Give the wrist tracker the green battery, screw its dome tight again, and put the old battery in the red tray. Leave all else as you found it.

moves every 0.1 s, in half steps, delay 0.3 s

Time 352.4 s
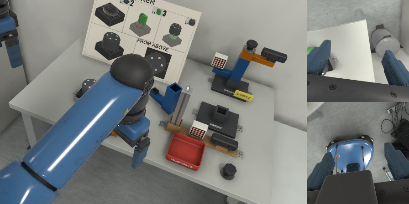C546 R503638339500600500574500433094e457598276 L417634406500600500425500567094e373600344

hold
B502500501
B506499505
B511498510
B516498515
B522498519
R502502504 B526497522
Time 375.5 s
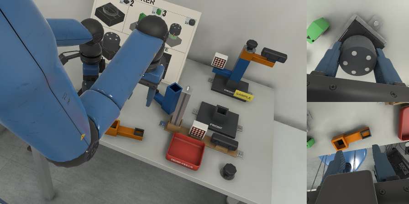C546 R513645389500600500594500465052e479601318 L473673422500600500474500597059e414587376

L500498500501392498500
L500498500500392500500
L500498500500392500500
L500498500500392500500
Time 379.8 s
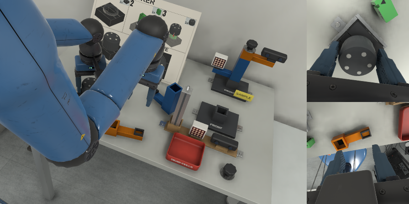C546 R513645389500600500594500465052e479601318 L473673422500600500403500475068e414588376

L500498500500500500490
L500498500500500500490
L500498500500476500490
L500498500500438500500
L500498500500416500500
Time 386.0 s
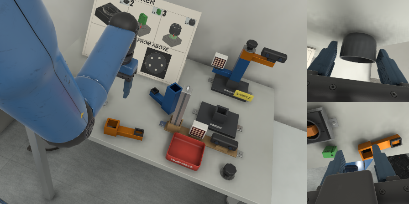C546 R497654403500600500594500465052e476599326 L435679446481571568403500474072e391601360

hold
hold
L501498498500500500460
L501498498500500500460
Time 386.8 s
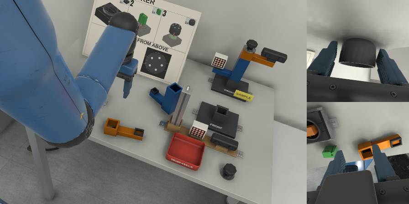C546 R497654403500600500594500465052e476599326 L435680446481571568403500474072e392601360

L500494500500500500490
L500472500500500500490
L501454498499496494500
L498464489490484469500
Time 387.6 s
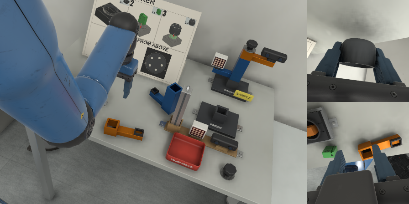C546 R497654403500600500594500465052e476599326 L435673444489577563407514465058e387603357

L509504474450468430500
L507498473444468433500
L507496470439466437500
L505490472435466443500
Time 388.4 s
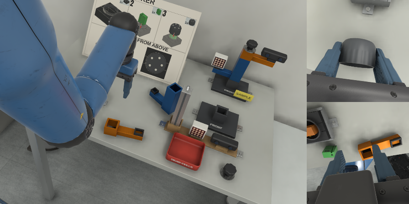C546 R497654403500600500594500465052e476599326 L437673433558581507478524406058e377604355

L501526496
L498522499
L499514502
hold
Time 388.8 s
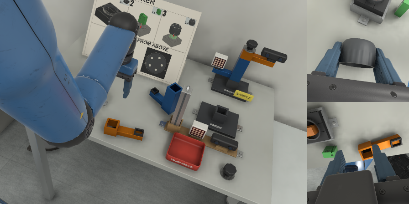C546 R497654403500600500594500465052e476599326 L437675430571570495493500400058e377603361

hold
hold
L500502497499498502510
hold
L500502497500500500500
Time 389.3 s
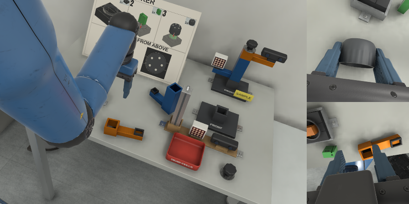C546 R497654403500600500594500465052e476599326 L437678430571571495493501400058e377603363

hold
hold
hold
L500498500501500508500
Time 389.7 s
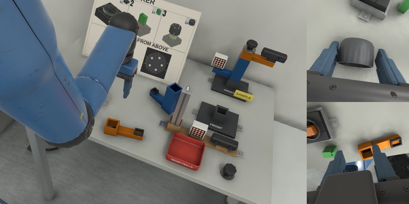C546 R497654403500600500594500465052e476599326 L437678430571571496494500400068e377603362

L500498500501500523500
L500500500501500533500
L500500500503500537500
L500500500503500537500
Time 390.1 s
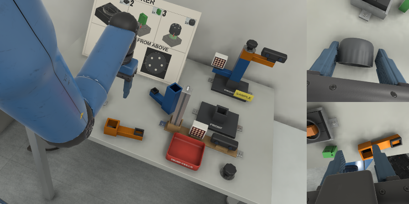C546 R497654403500600500594500465052e476599326 L437678430567574496494500400068e377603362

L499500502503500537500
L497500500503500537500
L498502499502500536500
L500500500502500536500
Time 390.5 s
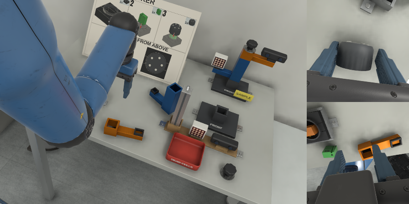C546 R497654403500600500594500465052e476599326 L437678430544590497494500400068e380603361

L498500499503500537500
L498500499503500537500
L498500499503500537500
L497500500503500537500
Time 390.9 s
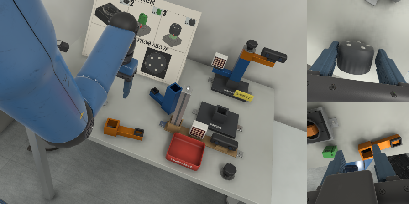C546 R497654403500600500594500465052e476599326 L437678430517599499494500400068e385601364

L498500499502500536500
L500500500502500536500
L497500500503500537500
L498500499502500536500
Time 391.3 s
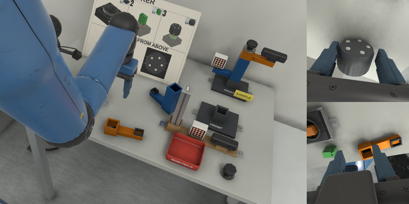C546 R497654403500600500594500465052e476599326 L436679430489599501494501400068e393598369

L500500500501500533500
L500498500502500528500
L498498499501500516500
hold
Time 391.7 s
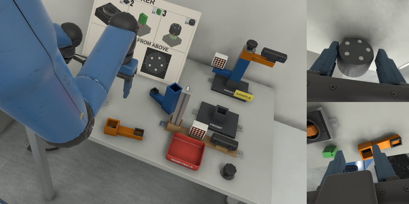C546 R497654403500600500594500465052e476599326 L436679430462592502494500400068e405592377

hold
hold
hold
L500498500500500500460
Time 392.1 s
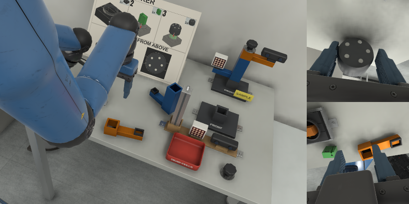C546 R497654403500600500594500465052e476599326 L436679430453588503494500400068e414584382

L502498501500500500460
L500500500500500500460
hold
hold
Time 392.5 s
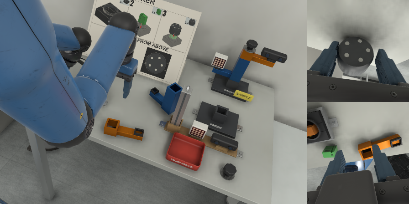C546 R497654403500600500594500465052e476599326 L436679430453588503494500400068e414585382

L500500500500500500490
L500492500500500500490
L500466500500500500490
L500452500502498497500
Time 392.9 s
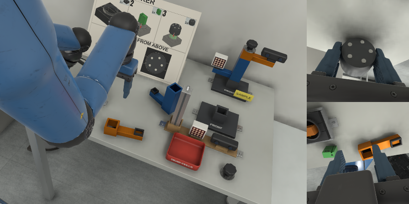C546 R497654403500600500594500465052e476599326 L436679430453588503494500400058e414584382

L500468503509492487500
R498498499 L501490506516488477500
L503504507517488470500
L504508508516490467500
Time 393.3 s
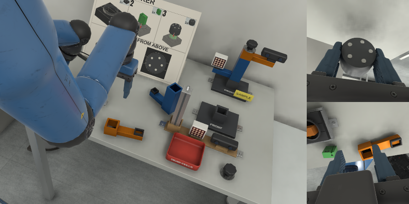C546 R497654403500600500594500465052e476599326 L436672430455589504495502400058e409589378

L506508509516492467500
L507508507514494466500
L505506506516494464500
L505504506516494464500
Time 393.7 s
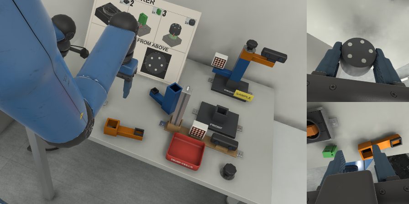C546 R496654403500600500594500465052e476599326 L437672432476596513506514401058e398597370

L505504506513494465500
L507502507513492465500
L507502507513492465500
L507502507510494465500
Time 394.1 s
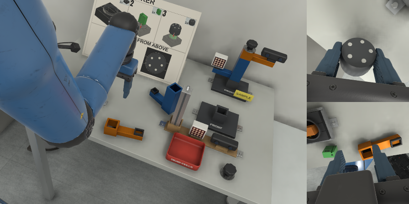C546 R497654403500600500594500465052e476599326 L438674434501597523516523404058e388602361

L505500506510494465500
L505500506510492463500
L505500506510492463500
L505498506508494464500
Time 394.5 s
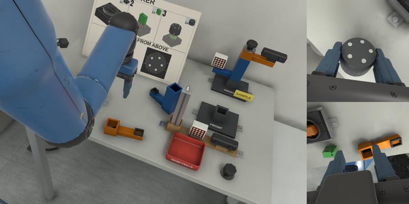C546 R496654403500600500594500465052e476599326 L440674435525591532528525407058e380604354

L504498505507494463500
L504498505505492462500
L504496508504492463500
L503496507501492464500
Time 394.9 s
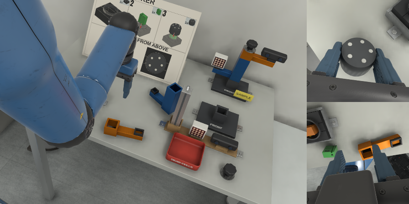C546 R496654403500600500594500465052e476599326 L441674437548578540539522411058e375605348

L500496507500490463500
L500496507498490464500
L503500507499494470500
L502508504501498478500
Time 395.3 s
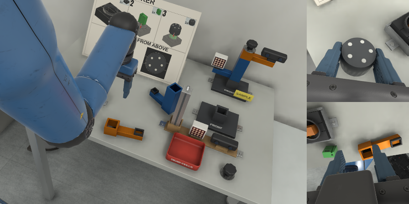C546 R497654403500600500594500465052e476599326 L442673438565561545550511414058e373605346

L500520503501498488500
L502524501
L501520498
L500512497
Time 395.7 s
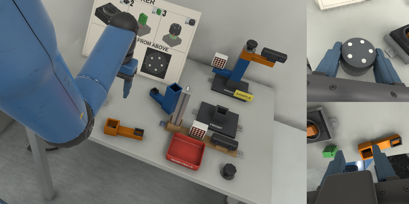C546 R496654403500600500594500465052e476599326 L442675440574547548555500416058e373605348

L500506500
hold
hold
L500500500500500500510
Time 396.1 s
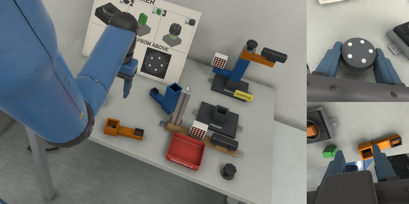C546 R497654403500600500594500465052e476599326 L442679440574547549555500417058e375605351

hold
hold
hold
hold
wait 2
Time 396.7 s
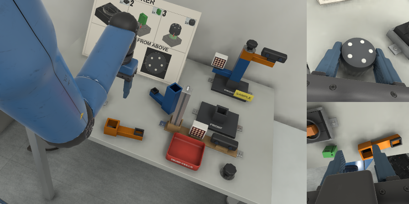C546 R497654403500600500594500465052e476599326 L442679440574547549555500417064e375605351

L501500498494502508500
L501502498488502521500
L501504498483500527500
L498504499482500529500
R490504507 L497504500481500530500
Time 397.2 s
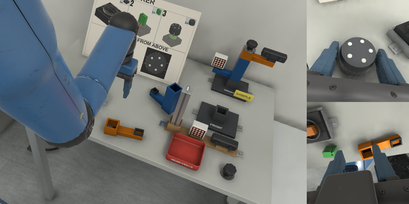C546 R496654403500600500594500465052e476599326 L442679440573550547555500416068e375605351

R473510520 L497504500481498530500
R458518534 L497504500481498530500
R447526543500502500500 L497504500481500530500
R441526549 L497504500481500530500
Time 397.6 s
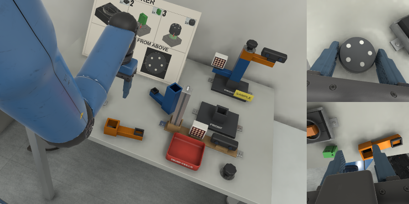C546 R496654403500600500594500465052e476598326 L442680439560570539554500416068e376604352

R438522552 L497504498482500529500
R443526548502500501500 L497504498482500529500
R450534543502498501500 L497504498479500529500
R467540528 L497502498481500530500
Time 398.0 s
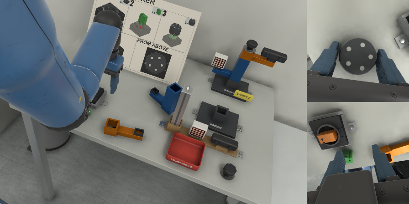C546 R484659412500600499594499465052e473595334 L441681439542587527555500416068e380603358

R486542512 L498502496481500530500
R499536502 L498500496482500529500
R501524498 L497500498482500529500
R501512498 L497500498485500521500
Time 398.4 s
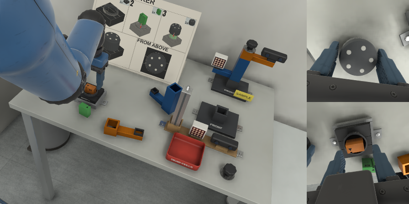C546 R474667422500600499594500466052e470590344 L440682439521597514555500416068e387600367

L498498499493500510500
hold
hold
hold
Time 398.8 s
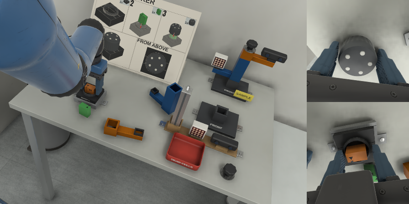C546 R473673422500600500594500465052e470588346 L440682439501600501555500417068e396594377

hold
R500500500500500500460
R500500500500500500460
R500500500500500500460
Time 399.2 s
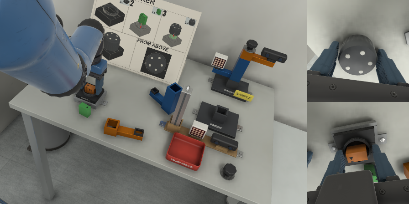C546 R473673422500600500594500465052e470588346 L440682438500600500555500416068e397594378

hold
hold
R500498500500500500461
hold
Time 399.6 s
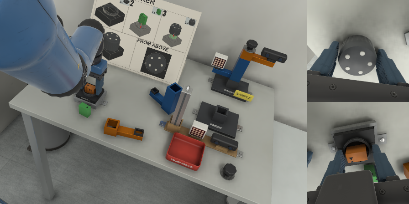C546 R473673422500600500594500465052e470588346 L440682438500600500555500416068e397594378

hold
R500494500
R500470500
R505446493
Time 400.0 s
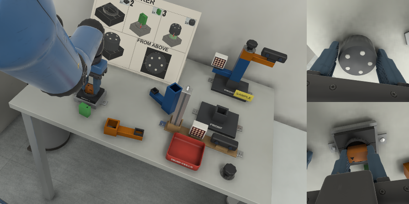C546 R473673422500600500594500465034e470588346 L440682438500600500555500416068e397594378

R527440475500502500500
R551450456500504500500
R569472441500504500500
R580494432500504500500
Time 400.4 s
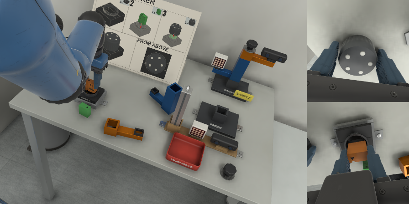C546 R474665421500600500594500465034e470590344 L440682439500600500555500416068e397594378

R583504429498504499500
R582506431
R580502432
R580500432
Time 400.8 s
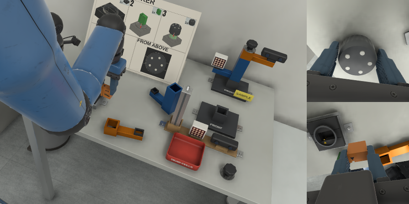C546 R490660408499600501593501462034e474597331 L440682438500600500555500416068e397594378

R582500433500498500500
R585500436500496500500
R586500438498496499500
R586504441498496499500
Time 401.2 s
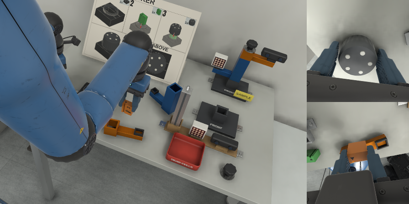C546 R509660393500600500593500462034e478600320 L440682438500600500555500416068e397594378

R592508447
R594512454498498499500
R597516461
R595516467
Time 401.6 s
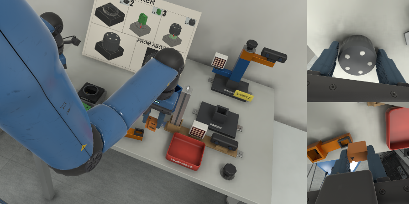C546 R528661380499600500594501465034e482601315 L440682438500600500555500416068e397594378

R577512474501500498500
R557508482
R537506490
R523502495
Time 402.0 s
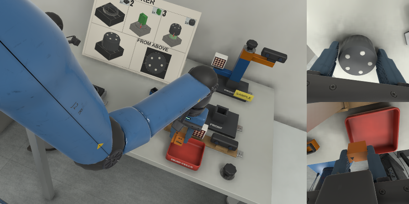C546 R549664371499600500594501466034e491599317 L440682438500600500555500416068e397594378

R510500497
hold
hold
R499518502
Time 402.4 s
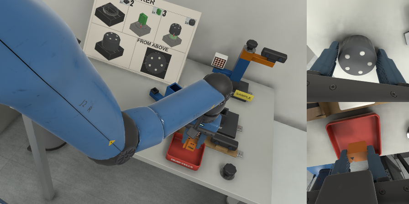C546 R557666369500600500594500466034e496597318 L440682438500600500555500416068e397594378

R499536502
R500534500
R500526500
R500518500
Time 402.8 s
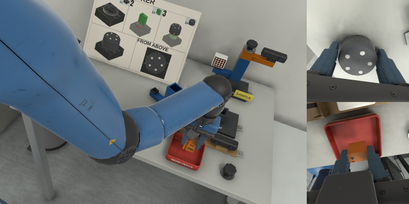C546 R557669369500600500594500466034e497597318 L440682438500600500555500416068e397594378

R498512499
R498508499
R498506499
R500502500
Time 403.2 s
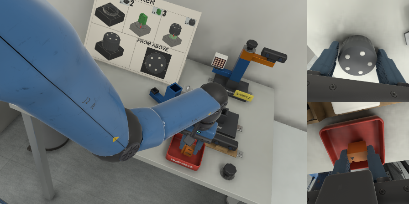C546 R557674370500600500594500466034e498596319 L440682438500600500555500416068e397594378

hold
hold
R500500500500500500518
hold
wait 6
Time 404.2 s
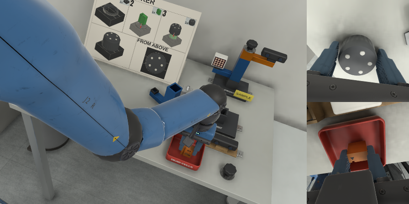C546 R557675369500600500594500466034e498596320 L440682438500600500555500416068e397594378

R500484500
R500458500
R475450507
R437460519500504500500
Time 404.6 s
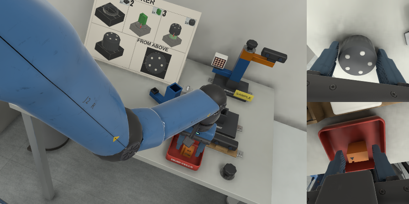C546 R557676369500600500594500466052e498596320 L440682438500600500555500416068e397594378

R411480528500506500500
R402502533499504502500
R400512537499504502500
R399510538500506500500
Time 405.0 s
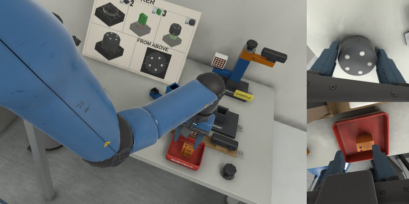C546 R551666372500600500593500464052e492598317 L440682438500600500555500416068e397594378

R400506539500506500500
R402502541
R403498543502504501500
R401498542
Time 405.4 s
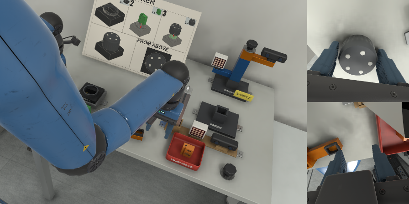C546 R528667379501600500592499461052e482601314 L440682438500600500555500416068e397594378

R403498543500502503500
R403500543500504503500
R401502542
R401504542500504500500
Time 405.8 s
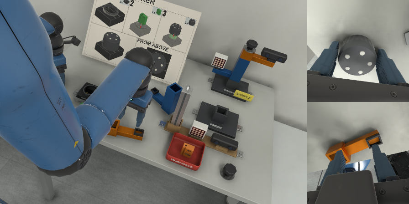C546 R507668388501600500591499458052e476602315 L440682438500600500555500416068e397594378

R412504538
R429502530502502501500
R452502522502502501500
R471500513
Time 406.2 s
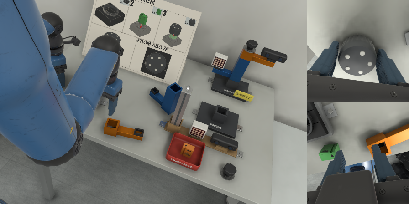C546 R484668398501600500589499455052e472601319 L440682438500600500555500416068e397594378

R484500506
R493500503
hold
hold
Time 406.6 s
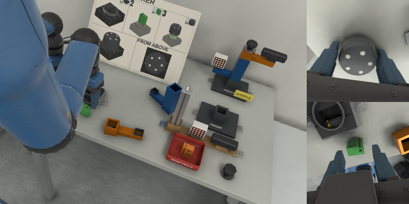C546 R473669403501600500589499454052e469600323 L440682438500600500555500416068e397594378

R500516497499502502500
R497534493
R498532496
R498524499
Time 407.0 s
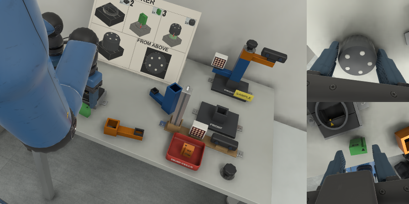C546 R472669403500600500589500454052e469600324 L440682438500600500555500416068e397594378

R500516500
R500508500
R500504500
hold
